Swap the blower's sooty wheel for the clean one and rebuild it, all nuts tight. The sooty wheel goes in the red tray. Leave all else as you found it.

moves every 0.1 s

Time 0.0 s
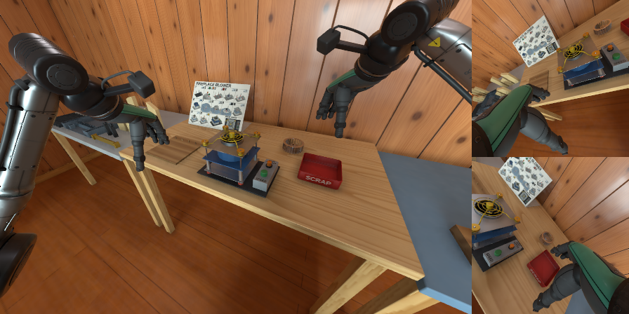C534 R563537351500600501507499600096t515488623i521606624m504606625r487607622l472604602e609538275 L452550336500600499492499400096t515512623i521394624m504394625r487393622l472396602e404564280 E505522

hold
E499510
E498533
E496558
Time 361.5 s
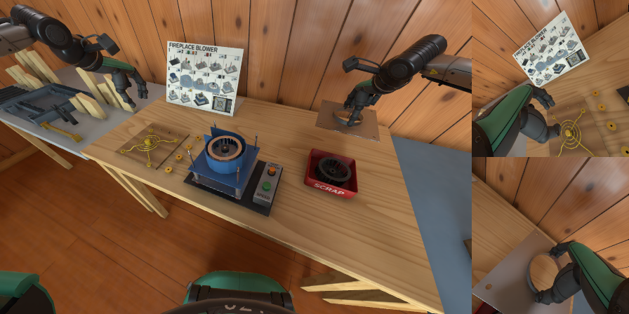C549 R594573367501600500535500594083t515500625i524597625m506597625r490543556l478542551e622528266 L425563370500600500483500402038t515480624i524427625m506426625r490460566l479461560e385522269 E504541

R448481486
R448482486
R448482486
R448482486500499501500 L500499499
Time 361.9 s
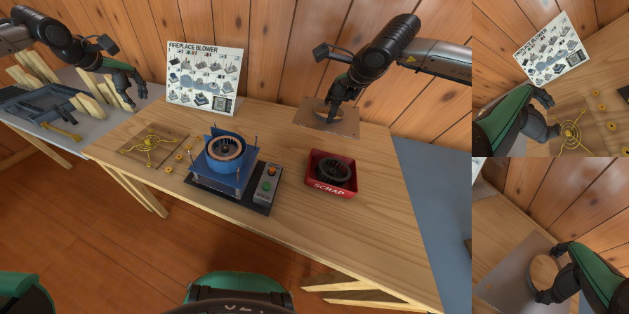C549 R572566361501600500535500594083t515500625i524597625m506597625r490543556l478542551e619525270 L425563370500600500483500402038t515480624i524427625m506426625r490460566l479461560e385522269 E504541

R448484485
R448487485t500530499m501485500e482487519
R447490485
R447494485
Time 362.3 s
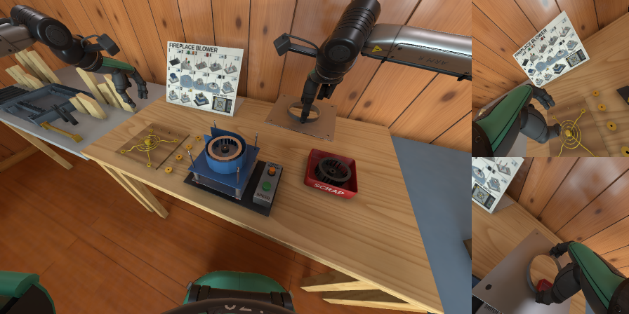C549 R550561354500600500534500594083t514500625i524597625m506597625r490543556l478542551e612520278 L425563370500600500483500402038t515480624i524427625m506426625r490460566l479461560e385522269 E504541

R447497485
R446498485
R446498485500499500500
R447498485
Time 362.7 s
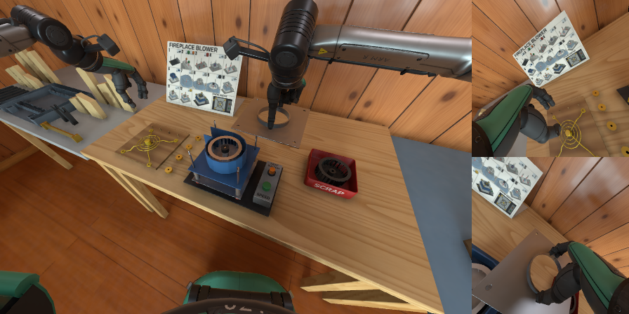C549 R527561348500600500533500594083t514500625i524597625m506597625r490543556l478542551e599518288 L425563370500600500483500402038t515480624i524427625m506426625r490460566l479461560e385522269 E504541

R449499485
R451500485
R456501487
R461503489
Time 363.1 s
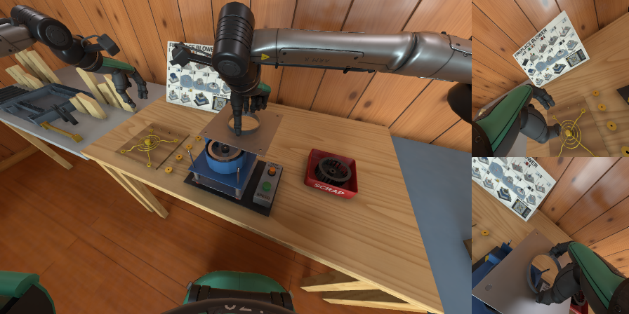C549 R507562342500600500533500594083t514500625i524597625m506597625r490543556l478542551e583516296 L425563370500600500483500402038t515480624i524427625m506426625r490460566l479461560e385522269 E504541

R467507490t502530499
R472510491
R481513494
R489514496501499501500
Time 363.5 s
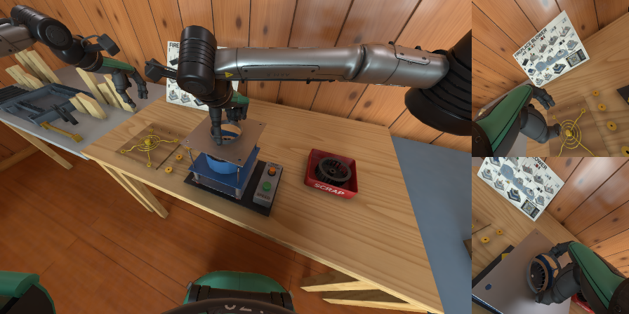C549 R497566339501600499533500594083t515500625i524597625m506597625r490543556l478542551e572518299 L425563370500600500483500402038t515480624i524427625m506426625r490460566l479461560e385522269 E504541

R495513498
R499510499
R500505499
hold
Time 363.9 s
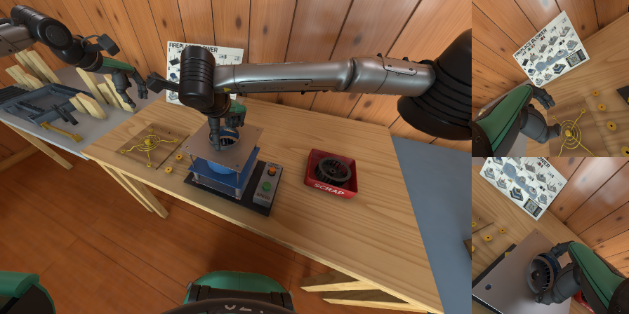C549 R495571338500600500533500595083t515500625i524597625m506597625r490543556l478542551e571520299 L425563370500600500483500402038t515480624i524427625m506426625r490460566l479461560e385522269 E504541

hold
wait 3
R501497500
hold
hold
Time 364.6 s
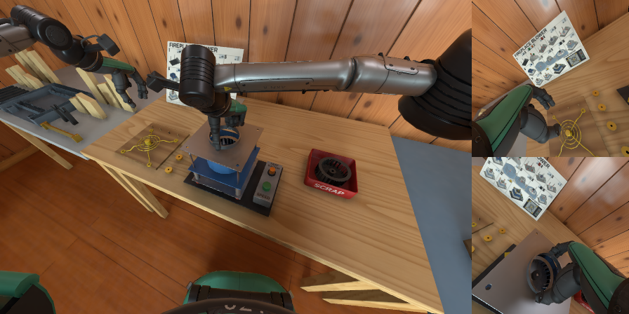C549 R495571338500600500533500595083t515500625i524597625m506597625r490543556l478542551e572520299 L425563370500600500483500402038t515480624i524427625m506426625r490460566l479461560e385522269 E504541

hold
R500503500499499499500
R500507500499498498500
R500508500
R500505500
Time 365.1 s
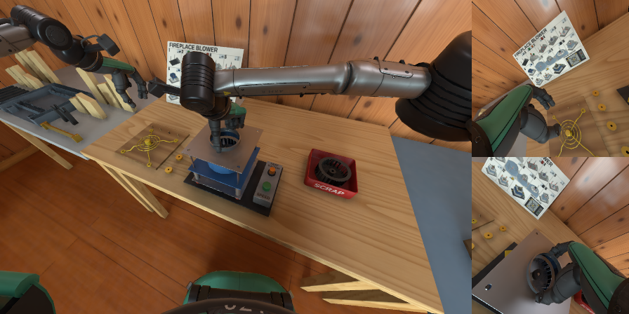C549 R495574339501600499531500595083t515500625i524597625m506597625r490543556l478542551e571521299 L425563370500600500483500402038t515480624i524427625m506426625r490460566l479461560e385522269 E504541

R500502499
Rt503530499i497483502
hold
hold
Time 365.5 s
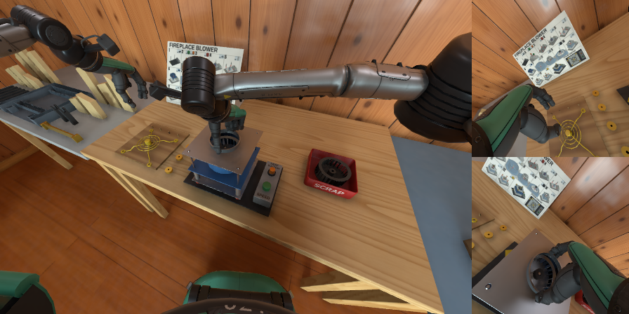C549 R495574338501600499531500595083t515500625i524597626m506597625r490543556l478542551e571521300 L425563370500600500483500402038t515480624i524427625m506426625r490460566l479461560e385522269 E504541

R500504500
R500510500
R500510499
R500507499
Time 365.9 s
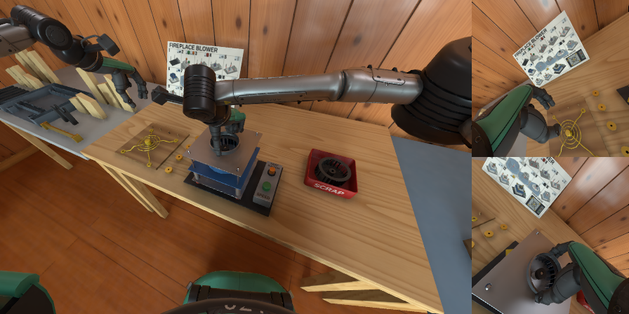C549 R495577339501600500531500595083t515499625i524597626m506597626r490543556l478542551e571522300 L425563370500600500483500402038t515480624i524427625m506426625r490460566l479461560e385522269 E504541

R500508499
hold
hold
R501504499498500499500
R501501499
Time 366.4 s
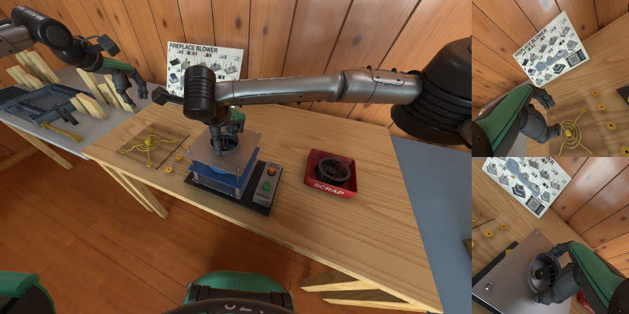C549 R495577339501600500531500595083t515499625i524597626m506597625r490543556l478542551e571522300 L425563370500600500483500402038t515480624i524427625m506426625r490460566l479461560e385522270 E504541

R501500500t501530499i498483501
R502501500
R503501500
hold
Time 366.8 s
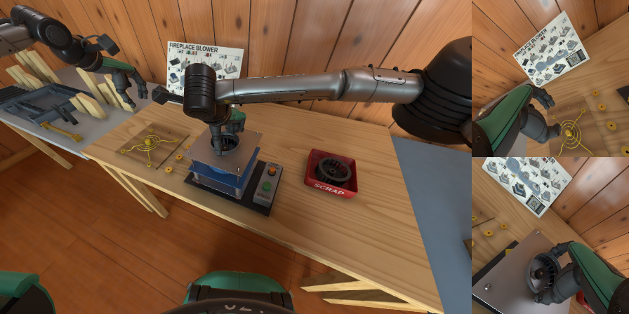C549 R495577339502600499531500595083t516499625i524597626m506597626r490543556l478542551e571522300 L425563370500600500483500402038t515480624i524427625m506426625r490460566l479461560e385522269 E504541

R501501500
R500501499
R499501499
R498501499
R498501498
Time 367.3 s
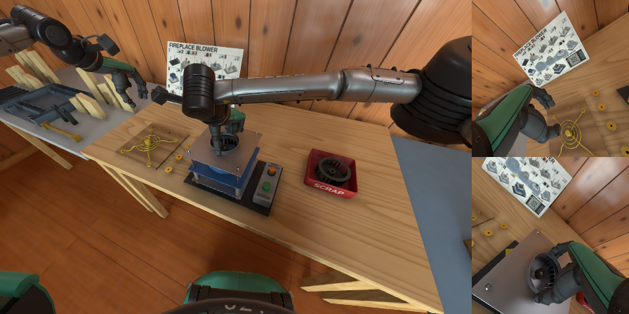C549 R495577339502600499531500595083t515499625i524597625m506597625r490543556l478542551e570522300 L425563370500600500483500402038t515480624i524427625m506426625r490460566l479461560e385522269 E504541

R498501498
R499499500
R501498501
R501497502
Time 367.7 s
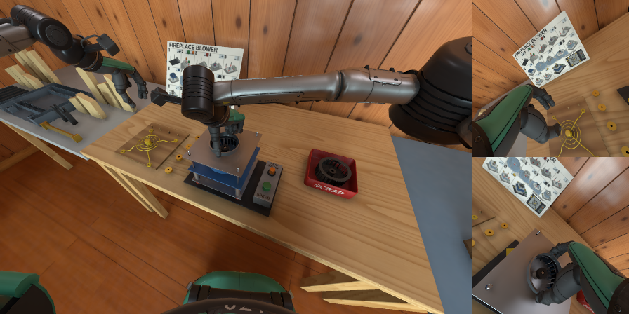C549 R495578338502600498531501595083t515499625i524597625m506597626r490543556l478542551e570522300 L425563370500600500483500402038t515480624i524427625m506426625r490460566l479461560e385522269 E504541

hold
R500498500
R501499499
R501499498
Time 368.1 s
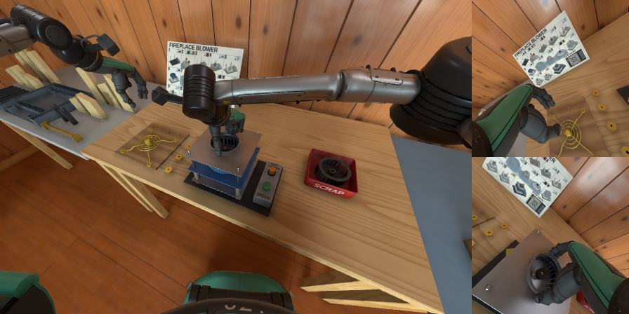C549 R495578339502600498531501595083t515499625i524597625m506597626r490543556l478542551e571522300 L425563370500600500483500402038t515480624i524427625m506426625r490460566l479461560e385522269 E504541

R501498497
R501498497
R501498497
R500499499
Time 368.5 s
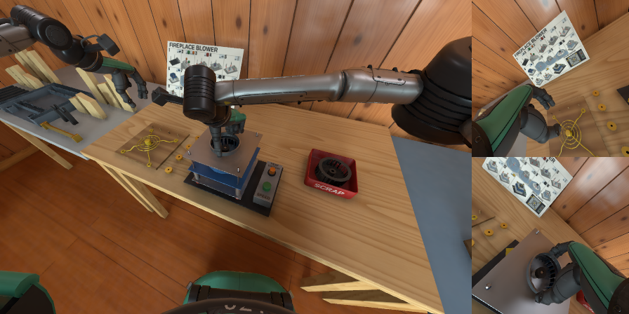C549 R495577338502600499531501595083t515500625i524597625m506597626r490543556l478542551e571522300 L425563370500600500483500402038t515480624i524427625m506426625r490460566l479461560e385522269 E504541

R500499500
R500500500
R500502500
R500503500
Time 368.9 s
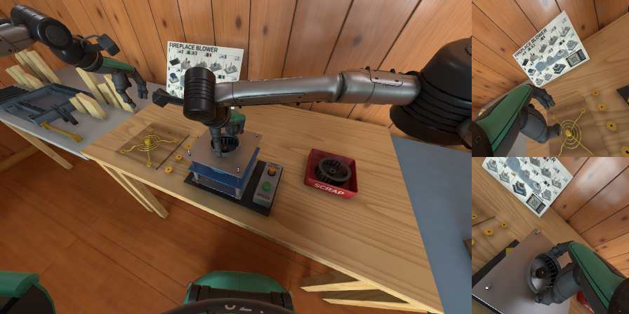C549 R495578338502600498531501595083t515499625i524597625m506597626r490543556l478542551e571523300 L425563370500600500483500402038t515480624i524427625m506426625r490460566l479461560e385522269 E504541

R500503500
hold
hold
Rt500515501i499492501m501493500 L498506500500501500500t500496500i500504500m500504500
